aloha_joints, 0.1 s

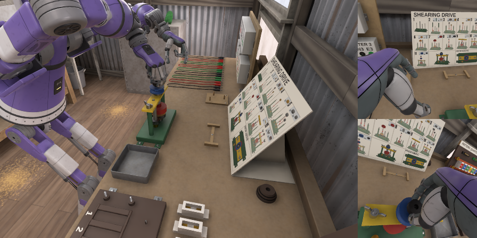R joints 148 14 -107 111 -97 91 -57, 474 3 199, -1 1 -100, 88 -48 -1, 25, tips 14 27 124, 24 67 125, 6 66 124, -10 41 58. L joints 142 77 -108 123 78 -45 74, 511 206 212, 10 -56 -82, -98 -17 0, 41, tips 15 -8 124, 15 -85 125, 7 -44 74, -10 -40 66. Torso joints 403. Base. Camera 694 -680 529, -16 80 -58, 98 19 0
[2.470, 1.352, -1.885, 2.143, 1.361, -0.786, 1.296, 0.43, 0.015, -0.008, 0.124, 0.015, -0.085, 0.125, 0.007, -0.044, 0.074, -0.010, -0.040, 0.066, 2.583, 0.243, -1.865, 1.936, -1.696, 1.586, -1.001, 0.26, 0.014, 0.027, 0.124, 0.024, 0.067, 0.125, 0.006, 0.066, 0.124, -0.010, 0.041, 0.058, 0.403, 0.000, 0.000, 0.000]

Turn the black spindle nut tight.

[2.470, 1.350, -1.885, 2.141, 1.361, -0.786, 1.297, 0.43, 0.015, -0.008, 0.124, 0.015, -0.086, 0.125, 0.007, -0.044, 0.074, -0.010, -0.040, 0.066, 2.567, 0.095, -1.889, 1.706, -1.481, 1.778, -0.661, 0.10, 0.016, 0.035, 0.122, 0.023, 0.064, 0.124, 0.006, 0.064, 0.124, -0.010, 0.041, 0.058, 0.403, 0.000, 0.000, 0.000]
